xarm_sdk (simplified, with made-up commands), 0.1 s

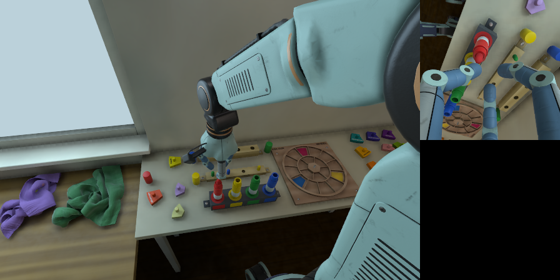R 327 -4 177, -1 0 -100, 94 -34 -1, 25, tips 0 -21 147, 17 10 146, -18 10 146. Base. Camera 43 173 661, 59 -32 -74, -47 -88 0
arm.set_servo_cartesian([327.0, -4.4, 176.5, -179.6, 0.3, 70.4])
arm.set_gripper_position(149)
arm.move_thumb(0.0, -21.1, 146.5)
arm.move_index(17.1, 10.0, 146.2)
arm.move_middle(-17.9, 10.0, 146.3)
base.move(0.0, 0.0, 0.0)

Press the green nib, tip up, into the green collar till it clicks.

arm.set_servo_cartesian([366.0, -18.2, 165.0, -179.6, 0.4, 70.4])
arm.set_gripper_position(161)
arm.move_thumb(0.0, -22.1, 146.5)
arm.move_index(18.7, 11.0, 146.3)
arm.move_middle(-19.2, 10.7, 146.4)
base.move(0.0, 0.1, 0.0)
